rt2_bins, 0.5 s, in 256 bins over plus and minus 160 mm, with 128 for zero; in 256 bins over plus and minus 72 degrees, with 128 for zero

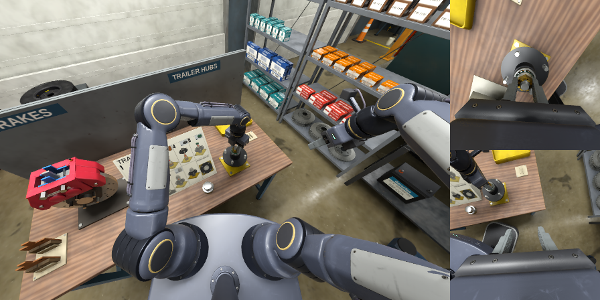R 349 -317 384, 33 14 -93, 38 -93 0, 54. L 498 -56 146, 0 0 -100, -66 -75 0, 29. Base. Head 0 55. Camera 44 -1 779, 57 0 -82, 0 -100 0

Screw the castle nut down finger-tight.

0 128 128 128 128 128 128 130 128 128 128 128 128 127 151 128 128 128 128 128
